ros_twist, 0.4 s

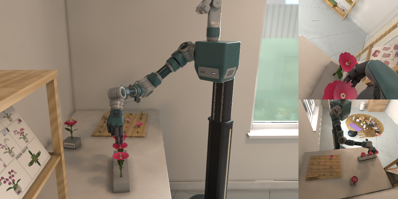R 658 -91 188, 0 0 -100, 67 75 0, 46, tips 15 16 124, 24 78 125, 7 77 125, -10 43 56, -22 42 51. Base. Camera 1376 856 727, -67 -69 -28, -72 69 0

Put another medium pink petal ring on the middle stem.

twist: {linear: {x: 0.000, y: -0.001, z: -0.016}, angular: {x: 0.00, y: 0.00, z: 0.00}}
gripper: {position: 0.032}
thumb: {thumb_x: 0.004, thumb_y: 0.001, thumb_z: 0.000}
index: {index_x: 0.000, index_y: 0.000, index_z: 0.000}
middle: {middle_x: 0.000, middle_y: 0.000, middle_z: 0.000}
ring: {ring_x: 0.000, ring_y: 0.000, ring_z: 0.000}
little: {little_x: 0.000, little_y: 0.000, little_z: 0.000}
cmd_vel: {linear: {x: 0.000, y: 0.000}, angular: {z: 0.000}}
